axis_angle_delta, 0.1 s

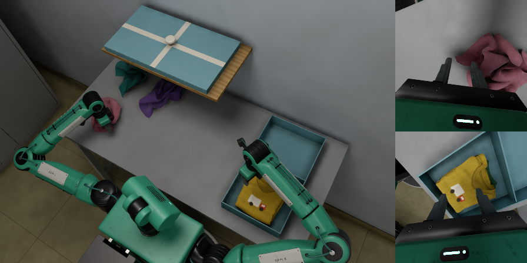R 413 -216 181, 0 0 -100, 94 -33 -1, 60. L 358 516 54, -1 1 -100, 45 89 0, 39. Base. Camera -96 -393 1452, 39 32 -86, 52 -85 -8

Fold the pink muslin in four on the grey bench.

right position: 0.0 0.0 0.0
left position: -0.1 0.1 -1.5; rotation: -0.03 0.03 1.00 1.5
base: 0.0 0.0 0.0
